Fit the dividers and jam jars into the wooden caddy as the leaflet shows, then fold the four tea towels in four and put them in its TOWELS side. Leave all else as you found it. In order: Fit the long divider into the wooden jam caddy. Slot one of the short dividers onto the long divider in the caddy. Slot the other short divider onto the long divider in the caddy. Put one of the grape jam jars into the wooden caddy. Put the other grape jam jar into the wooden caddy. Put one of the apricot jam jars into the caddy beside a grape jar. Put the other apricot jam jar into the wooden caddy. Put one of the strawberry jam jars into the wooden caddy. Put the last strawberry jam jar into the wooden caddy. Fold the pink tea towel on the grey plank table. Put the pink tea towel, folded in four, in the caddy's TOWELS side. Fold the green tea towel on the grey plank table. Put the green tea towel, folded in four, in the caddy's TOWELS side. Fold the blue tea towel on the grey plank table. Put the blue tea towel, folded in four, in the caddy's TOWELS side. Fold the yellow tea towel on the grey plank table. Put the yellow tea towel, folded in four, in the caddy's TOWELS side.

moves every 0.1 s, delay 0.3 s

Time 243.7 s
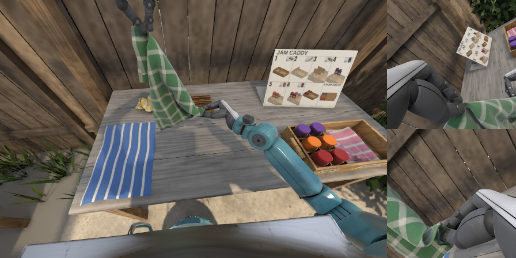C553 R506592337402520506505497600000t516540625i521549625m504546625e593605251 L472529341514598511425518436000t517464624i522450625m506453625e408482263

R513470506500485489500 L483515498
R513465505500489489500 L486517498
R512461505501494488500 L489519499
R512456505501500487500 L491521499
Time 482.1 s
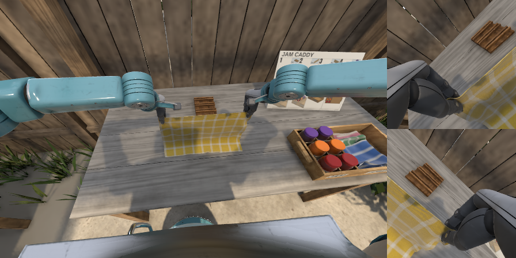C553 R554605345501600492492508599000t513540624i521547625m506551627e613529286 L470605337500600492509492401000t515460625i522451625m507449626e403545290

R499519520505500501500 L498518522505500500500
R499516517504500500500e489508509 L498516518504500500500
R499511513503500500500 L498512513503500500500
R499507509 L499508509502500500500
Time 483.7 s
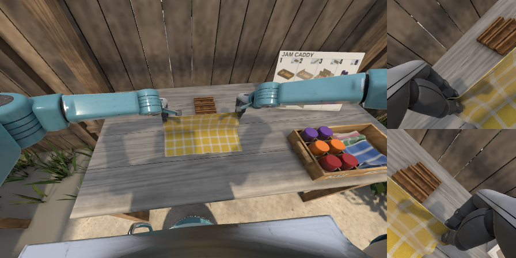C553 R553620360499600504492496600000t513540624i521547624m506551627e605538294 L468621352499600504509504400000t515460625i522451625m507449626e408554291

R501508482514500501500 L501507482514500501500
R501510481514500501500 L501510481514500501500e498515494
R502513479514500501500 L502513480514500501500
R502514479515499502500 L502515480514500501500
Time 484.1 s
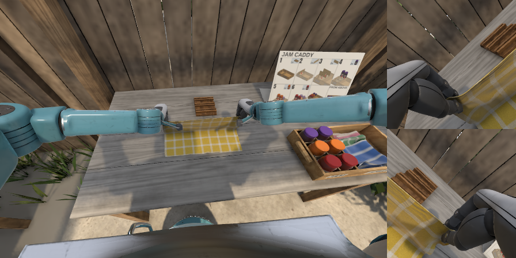C553 R553622354499598521492479597000t513539624i521546624m506551627e611544289 L469622347498598521508521403000t515460625i522451625m507449626e405558289

R502516479515499502500e504521490 L502517479514500502500
R502517479514500501500e500522492 L502518479514500502500
R501520478513500501500e497525493 L502521478513500501500
R502524478513500501500 L502524478513500501500
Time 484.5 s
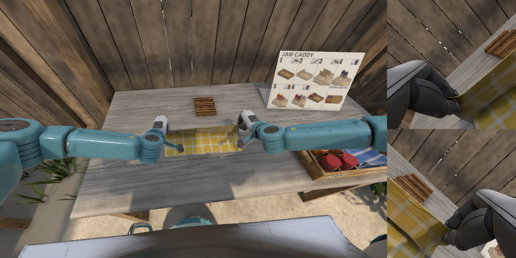C553 R553627346496591541492459591000t513539624i521546624m506551626e615554283 L469627339497591540508541409000t515460625i521452625m507449626e405565286

R502524480511500501500 L502524480511500501500e512524491
R501521482509500501500 L501521483509500501500e512520492
R501516487507499501500 L501516487507500501500e509515494
R501511491505499500500 L501512491505500500500
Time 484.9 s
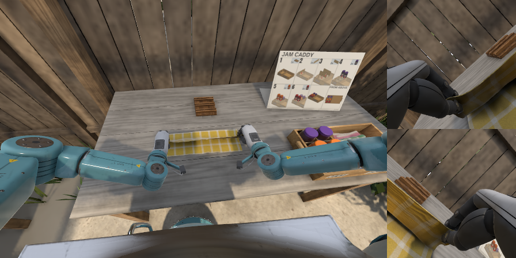C553 R554635338495582557493443582000t513539624i521546624m506551626e614563280 L470636331495582557507557418000t515460625i521452625m507449625e408576282

R500506496 L501505496
hold
R500500500 L499500500
hold
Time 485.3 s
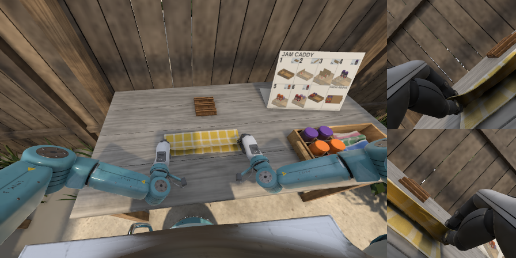C553 R554641333494577564493436576000t513539624i521546624m506551626e612571278 L470641326495577564507564424000t515460625i521452625m507449625e412583279

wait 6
Rt506530485i497483491m499488493 Lt504466483i497519490m497510494
Rt504515493i499498498m499498496 Lt502483492i499505496m497501497
Rt503495499i500515501m500511498 Lt501505498i500486502m499488500
Rt503486500i500521501m501515500 Lt501515500i500482502m501488500
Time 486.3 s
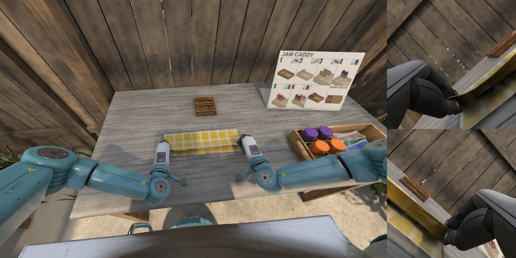C553 R554641333494577564493436576000t513539624i521546624m506551626e612571278 L470641326495577564507564424000t515460625i521452625m507449625e412583279

Rt504483502i500519501m501516501 Lt502518500i499480500m501483501
Rt501487501i500513500 Lt500514501i500488499m500490501
Rt500495500i500505500 Lt500505500i500495499
Ri500501500m500501500
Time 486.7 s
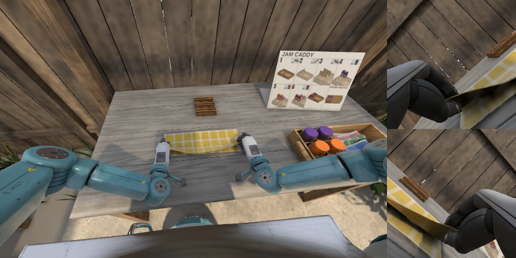C553 R554641333494577564493436576006t514537623i521557625m504559624e612571278 L470641326495577564507564424006t515463624i521442626m505441625e412583279

Rt500501500 Lt500499500i500501500
hold
hold
hold
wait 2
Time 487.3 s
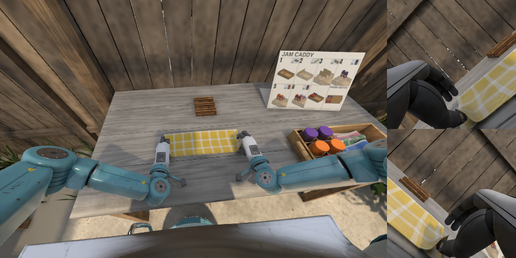C553 R554641333494577564493436576028t515525624i521569625m504569625e612571278 L470641326495577564507564424029t515475624i521432625m505431625e412583279

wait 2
R502500500 L498500500
R505500500 L493499499
R510499500 L486498497499500500500
R515498500499500500500 L480497496498500500500
R519497499 L479493497497503500500
R520494499498500500500 L483488499495507501500e474476500
R518489500496501500500 L489483501492510501500e474469502
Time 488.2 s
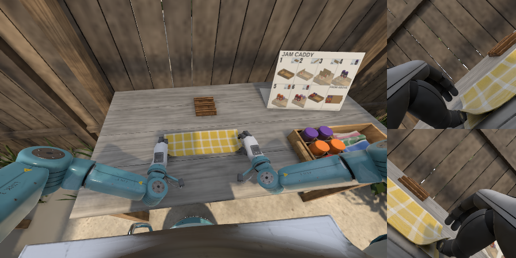C553 R556641333494577564493436576028t515525624i521569625m504569625e613570277 L467641325495577564507564423029t515475624i521432625m505431625e409582278

R515482500494501500500e518482484 L492481502491511500500e474467501
R510479499494500499500 L494482502492511500500e475471496
R507479498494499499500 L495484501493510500500e477478491
R505483499495500500500 L496487501494508500500e481485489
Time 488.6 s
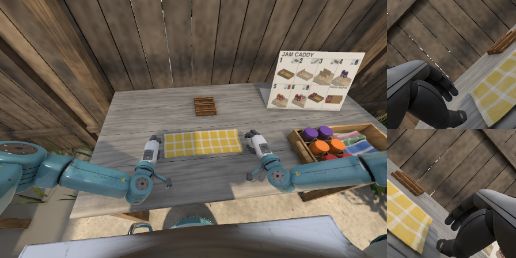C553 R564638333495579561493438578028t515525624i521569625m504568625e619565273 L461637325499581558499558419029t515475624i521432625m505431625e399574277

R504488499497500500500 L497491501496506500500
R502492500498500500500 L498494501497504500500
hold
L500500500
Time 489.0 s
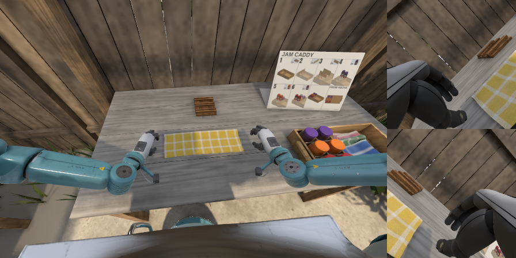C553 R568631332495584554493446584028t515525624i521569625m504568625e625558267 L459630325507587549488549414029t515475624i521432625m505431625e389564275

hold
hold
R502497500t500497500i500503500m500503500 L503500501500502500500t500502500i500498500m499498500
R505493500499500500500t500491500i500508500m500508500 L506499502499505501500t500508500i500492500m499492500
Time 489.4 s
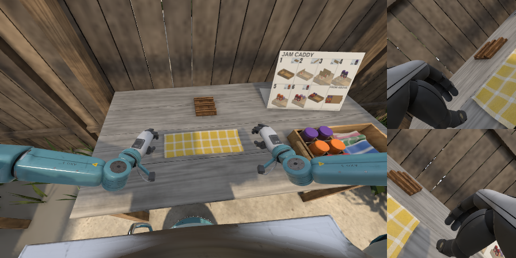C553 R568629332495585553493447585028t515525624i521569625m504568625e626556266 L458629325508588546484547413029t515475624i521432625m505431625e387561274

R507488500498500500500t500489500i500510500m500511500 L510498503497508502500t500513500i500487500m500487500
R510484499497500499500m500508500 L514498504496511503500t500517500i500483500m500483500
R512480499496500499500 L517498505495513503500t500514500i500486500m500486500
R514478499496500500500 L519497506495515503500
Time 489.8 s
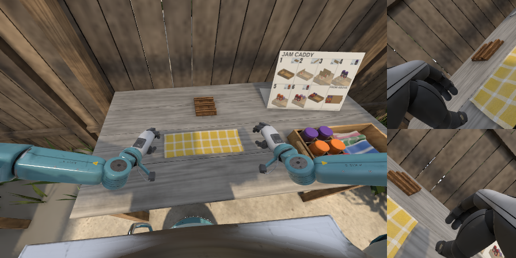C553 R569627332495585552493448585038t515521624i521573625m504573625e627555264 L460629326510589545480546413037t515479624i521427625m504427626e387561274

R514477499496500500500 L521497506494516503500e510481515
R514477499496500500500 L521498506494516504500t500502500e513479517
R514477499496500500500 L521498506494516504500e514480516
R514476500496500499500 L521497506494516503500e515481515
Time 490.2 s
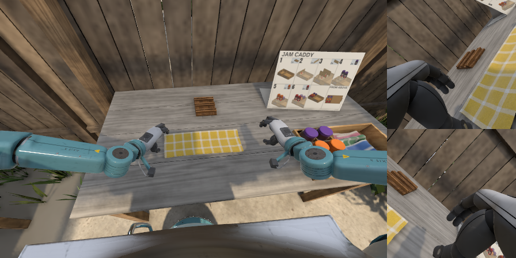C553 R574618331496588547493452588050t515514624i521579625m504579625e631549257 L467628327513592536461538416068t515494625i521411625m504411626e389556278

R513476499496500499500 L521497506494516503500e518480516
R514477499496500500500 L521497506495516503500e522479517
R514477499496500500500 L521498506495516503500e525478517
R514477499496500500500 L521498506494516504500e527479516
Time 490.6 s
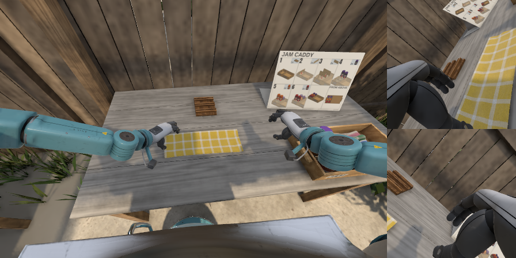C553 R580609331497591542492458590050t515514624i521579625m504579625e634544247 L476627329515596525441529425070t515496625i521411625m504411626e395548284

R512479499497500500500 L522499506495516504500e532481516
R510483499497500500500 L523501506496515504500e534484515
R507488500 L524505506497516504500
R505492500 L525508505497516504500
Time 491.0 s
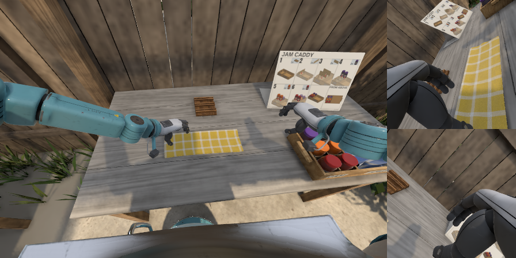C553 R586599330497593537492463593050t515514624i521579625m504579625e635541238 L485626331515598513424520439070t515496625i521411625m504411626e405539291

R502495500499500500500 L525510505498516505500
L526510505498516505500
L526510505499516505500
L526511504499516504500
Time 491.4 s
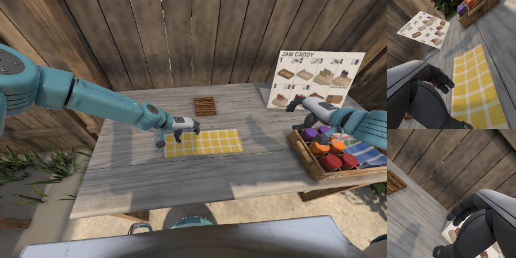C553 R589594329497594535492465593050t515514624i521579625m504579625e635540234 L495629333511599506411513457070t515496625i521411625m504411626e420535297

L524513504499516504500
L522515504498514504500e532522499
L515519503499509503500e521527498
L508522501500505501500e510528497
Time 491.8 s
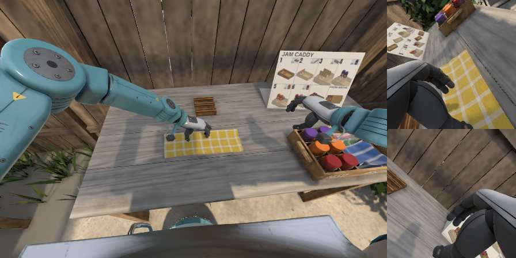C553 R589594329497594534492466594050t515514624i521579625m504579625e635540234 L506633335505600502402506479070t515496625i521411625m504411626e437536300

L503520500500502500500e504524497
L501516500e501518498
L500513501e501515498
L500511501e501513498
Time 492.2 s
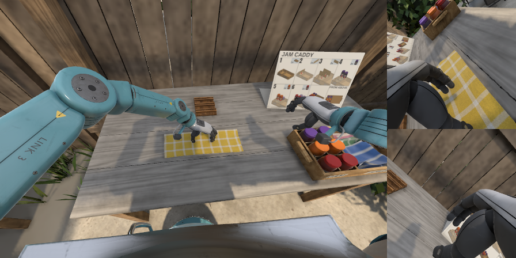C553 R589594329497594534492466594050t515514624i521579625m504579625e635540234 L511642336502600500400502491070t515496625i521411625m504411626e447547299

L500506500e500507498
hold
hold
hold
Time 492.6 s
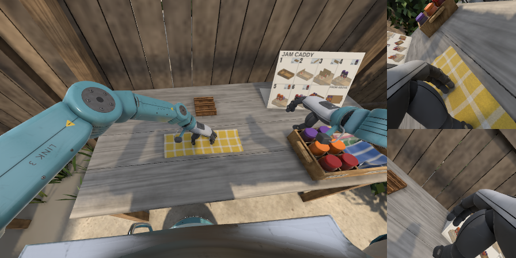C553 R589594329497594534492466594050t515514624i521579625m504579625e635540234 L511646336502600500400502491071t515496624i521411625m504411626e447554298

Lt500495500i500505500m500505500
hold
Li500505500
Lt500495500i500505500m500505500
Li500505500m500505500
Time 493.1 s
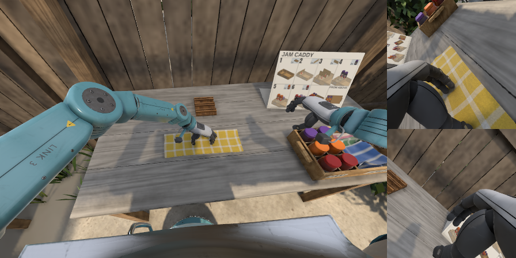C553 R589594329497594534492466594050t515514624i521579625m504579625e635540234 L511646336502600500400502491068t515495624i521413625m504412626e448554298

Lt500495500i500505500m500505500
Lt501495500i500505500m500505500
Lt501495500i500505500m500505500
Lt500494500i500505500m500506500
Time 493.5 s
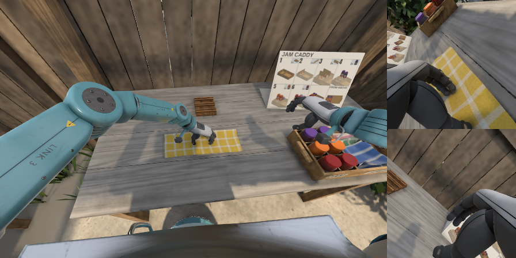C553 R589594329497594534492466594050t515514624i521579625m504579625e635540234 L511646336502600500400502491060t515493624i521419625m504418626e447554298

Li500505500m500506500
Lt500494500i500505500m500506500
Lt500494500i500505500m500506500
Li500505500m500506500
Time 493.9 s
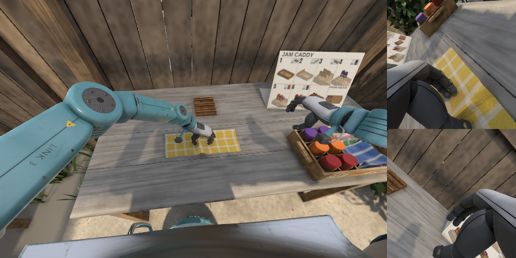C553 R589594329497594534492466594050t515514624i521579625m504579625e635540234 L511646336502600500400502491051t515490624i521425625m504423626e447554298

Lt500494500i500505500m500506500
Li500505500m500506500
Lt501494500i500505500m500506500
Lt501494500i500505500m500506500
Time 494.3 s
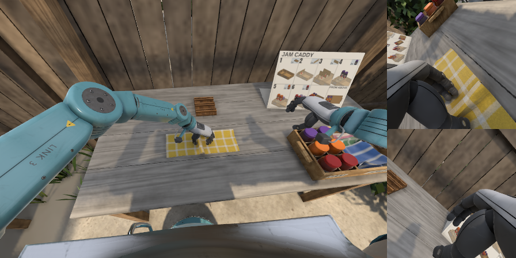C553 R589594329497594534492466594050t515514624i521579625m504579625e635540234 L511646336502600500400502491041t515486624i521431625m504430626e447554298

Lt501494500i500505500m500506500
Lt500494500i500505500m500506499
Lt500494500i500505500m500506499
Lt500493500i500505500m500506500
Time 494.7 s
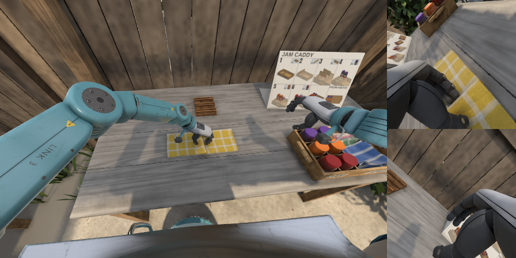C553 R589594329497594534492466594050t515514624i521579625m504579625e635540234 L511646336502600500400502491030t515482624i521437625m504437626e447554298

Lt500493500i500506500m500505500
Lt500493500i500506500m500505500
Lt500492500i500506500m500506500
Lt500496500i500507499m500506500
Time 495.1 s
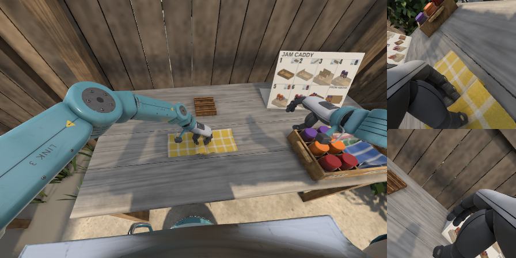C553 R589594329497594534492466594050t515514624i521579625m504579625e635540234 L511646336502600500400502491020t515478625i521443626m504443625e447554298

Lt500497499i500507498m500506499
Lt501493499i500504499m500502499
Lt501488498i499504499m500502499
Lt501486497i499504498m501502498
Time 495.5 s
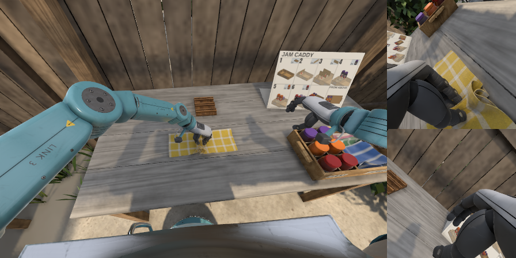C553 R589594329497594534492466594050t515514624i521579625m504579625e635540234 L511646336502600500400502491010t515474625i521449626m504449626e447554298

Li499505498
Lt501490498i500504499m500503499
hold
hold
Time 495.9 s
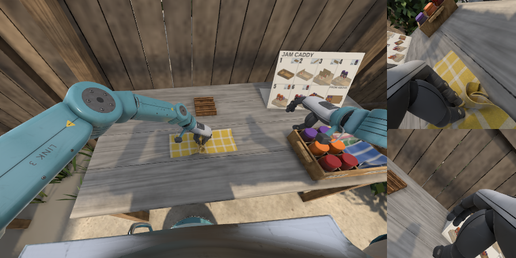C553 R589594329497594534492466594050t515514624i521579625m504579625e635540234 L511646336502600500400502491001t515469624i520455624m504451625e447554298

Lt501490498m501504499
hold
hold
Li499505498m500504498
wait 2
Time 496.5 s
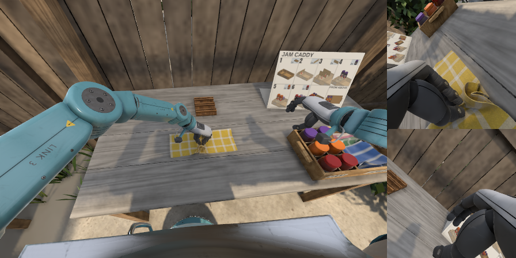C553 R589594329497594534492466594050t515514624i521579625m504579625e635540234 L511646336502600500400502491001t515468625i521454624m505451626e447554298

Lt501489497m500505498
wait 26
Lt501481494i499510495m501507496
Lt503471488i498516491m501510494
Lt504465484i496520489m502513493
Lt504465484i494518490
Li496520489
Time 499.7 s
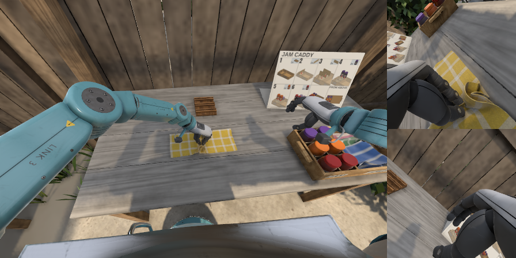C553 R589594329497594534492466594050t515514624i521579625m504579625e635540234 L511646336502600500400502491000t515468625i523455624m504452626e447554298

L499502500t505464484
L499498500
L499493500
L499486500e492489503
L499480500e489485503
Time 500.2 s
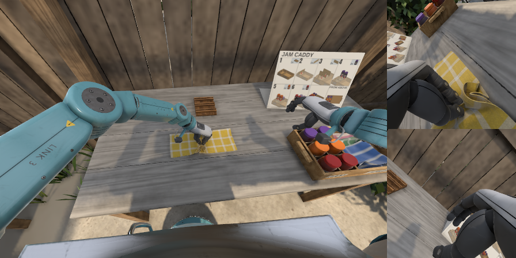C553 R589594329497594534492466594050t515514624i521579625m504579625e635540234 L511646336502600500400502491000t514467625i521455624m503453625e447554298

L500477500e490483503
L500478500e491484502
L500483500e493488501
L499488500e494492500
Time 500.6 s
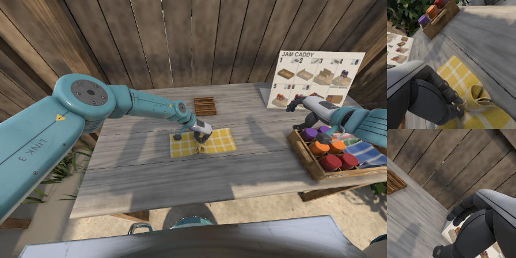C553 R589594329497594534492466594050t515514624i521579625m504579625e635540234 L511641336502600500400502491000t514467625i521454624m503456624e445549299

L500494500
L500498500
hold
hold
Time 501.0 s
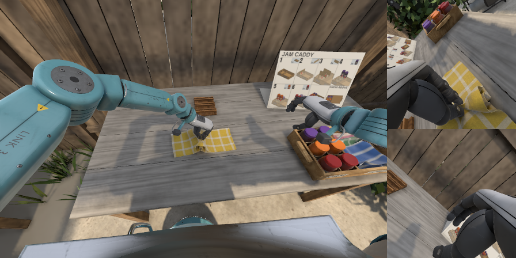C553 R589594329497594534492466594050t515514624i521579625m504579625e635540234 L511633336502600500400502491000t514467625i521454624m503456624e442544300

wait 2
L500505500
L500509500
L500511500e500512499
L500510500e499512499
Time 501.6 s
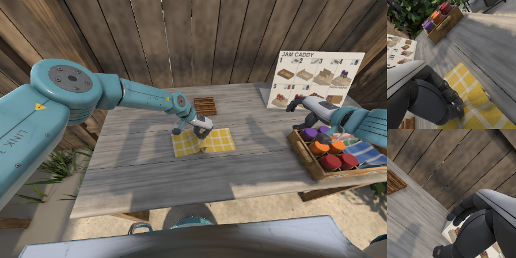C553 R589594329497594534492466594050t515514624i521579625m504579625e635540234 L511633336502600500400502491000t514467625i521454624m503456624e441544300

L500507500e499508499
Le500503500
hold
hold
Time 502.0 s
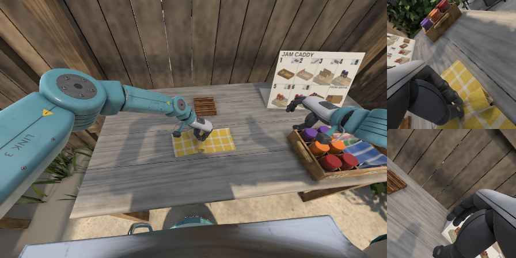C553 R589594329497594534492466594050t515514624i521579625m504579625e635540234 L511637336502600500400502491000t514467625i521454624m503456624e442548299

hold
Lt504468486i497516491m502505496
Lt502485494i499499499m500491500
Lt501506499i500479501m500474503
Lt500515500i500475502m499474501
